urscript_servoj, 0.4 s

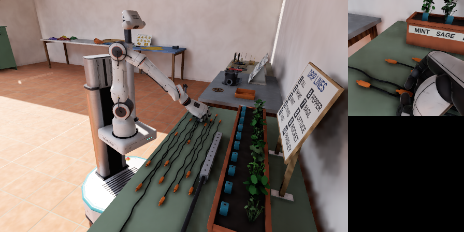R joints -41 -6 136 66 13 -38, 387 411 800, -19 47 -86, 93 37 -1, 1, tips 25 51 153, 26 85 156, 9 62 103, -14 58 88, -30 56 81. Torso joints 306. Base. Camera 1108 -687 1420, -60 68 -43, 74 67 3
servoj([-0.7114, -0.0998, 2.3777, 1.1572, 0.2345, -0.6698])
rq_move(253)
set_thumb([0.025, 0.051, 0.153])
set_index([0.026, 0.085, 0.156])
set_middle([0.009, 0.062, 0.103])
set_ring([-0.014, 0.058, 0.088])
set_little([-0.030, 0.056, 0.081])
set_torso([0.306])
set_base([0.000, 0.000, 0.0000])

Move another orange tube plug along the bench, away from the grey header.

servoj([-0.7159, -0.1399, 2.3495, 0.8208, 0.2688, -0.3360])
rq_move(242)
set_thumb([0.024, 0.046, 0.155])
set_index([0.025, 0.086, 0.156])
set_middle([0.009, 0.062, 0.105])
set_ring([-0.014, 0.058, 0.092])
set_little([-0.029, 0.055, 0.085])
set_base([0.000, 0.000, -0.0001])
